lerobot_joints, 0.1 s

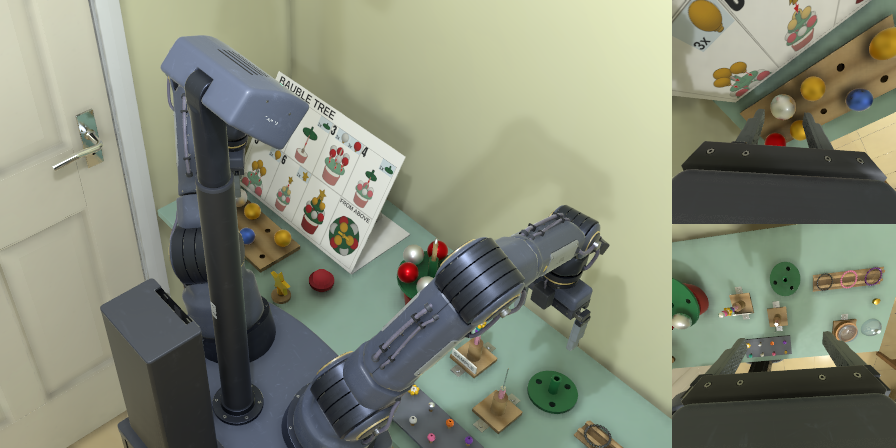R joints 6 17 5 98 -23 66 10, 444 -277 280, 0 0 -100, -2 -100 0, 110. L joints 41 35 -10 90 -11 40 -79, 360 548 82, 0 0 -100, -61 -79 0, 55. Torso joints 557. Base. Camera -499 -785 1497, 47 54 -70, 76 -65 2
{"right_j1.pos": 5.8, "right_j2.pos": 17.1, "right_j3.pos": 5.1, "right_j4.pos": 97.9, "right_j5.pos": -23.4, "right_j6.pos": 66.4, "right_j7.pos": 9.8, "right_grip.pos": 100, "left_j1.pos": 41.3, "left_j2.pos": 35.0, "left_j3.pos": -9.8, "left_j4.pos": 90.4, "left_j5.pos": -11.4, "left_j6.pos": 40.4, "left_j7.pos": -78.8, "left_grip.pos": 50, "t1.pos": 556.8, "forward.pos": 0.0, "left.pos": 0.0, "turn_left.pos": 0.0}

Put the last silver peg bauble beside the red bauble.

{"right_j1.pos": 5.8, "right_j2.pos": 17.1, "right_j3.pos": 5.1, "right_j4.pos": 97.9, "right_j5.pos": -23.4, "right_j6.pos": 66.4, "right_j7.pos": 9.8, "right_grip.pos": 100, "left_j1.pos": 42.2, "left_j2.pos": 38.2, "left_j3.pos": -9.7, "left_j4.pos": 89.8, "left_j5.pos": -11.3, "left_j6.pos": 37.5, "left_j7.pos": -78.8, "left_grip.pos": 50, "t1.pos": 556.8, "forward.pos": 0.1, "left.pos": -0.1, "turn_left.pos": 0.0}
